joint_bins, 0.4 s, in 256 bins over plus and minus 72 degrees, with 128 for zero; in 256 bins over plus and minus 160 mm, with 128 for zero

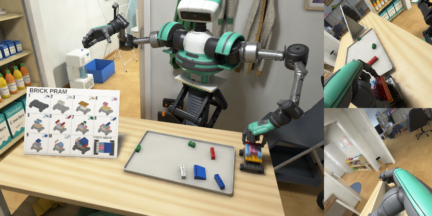R joints 64 62 -33 121 -135 66 -60, 569 -209 436, 65 68 -34, 71 -70 -3, 96, tips 15 -12 123, 21 106 124, 4 106 125, -13 107 122, -28 104 102. L joints 65 106 -84 92 139 -65 -92, 312 513 83, -1 -2 -100, -49 87 -1, 39, tips 15 -8 124, 14 -81 125, 7 -45 63, -10 -43 56, -22 -42 51. Torso joints 296. Camera 1230 801 732, -65 -58 -48, -67 74 2

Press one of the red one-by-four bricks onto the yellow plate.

128 128 128 128 128 128 128 255 128 128 128 128 128 128 128 128 128 128 128 128 128 128 128 127 127 126 127 129 129 126 64 128 130 129 129 127 129 128 128 128 128 128 128 128 128 128 128
